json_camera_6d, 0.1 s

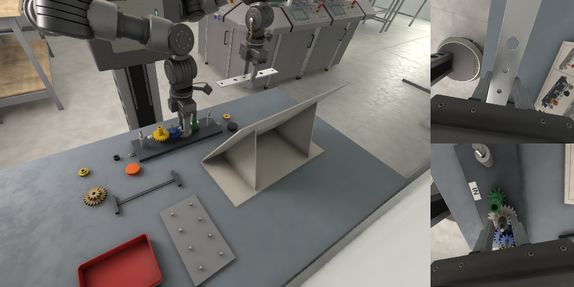R -111 -66 748, -6 70 71, 51 63 -58, 32. L 134 -268 840, -6 70 71, 52 63 -58, 39. Base. Camera 1401, 6 -70 -71
{"right": {"position": [-0.111, -0.066, 0.748], "rotation": [0.856, -0.331, 0.398, 0.514, 0.634, -0.578], "gripper": 0.032}, "left": {"position": [0.134, -0.268, 0.840], "rotation": [0.854, -0.333, 0.400, 0.517, 0.632, -0.577], "gripper": 0.039}, "base": [0.000, 0.000, 0.000]}

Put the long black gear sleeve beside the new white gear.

{"right": {"position": [-0.110, -0.078, 0.736], "rotation": [0.856, -0.331, 0.398, 0.514, 0.634, -0.578], "gripper": 0.032}, "left": {"position": [0.134, -0.268, 0.840], "rotation": [0.854, -0.334, 0.399, 0.517, 0.633, -0.576], "gripper": 0.029}, "base": [0.000, 0.000, 0.000]}
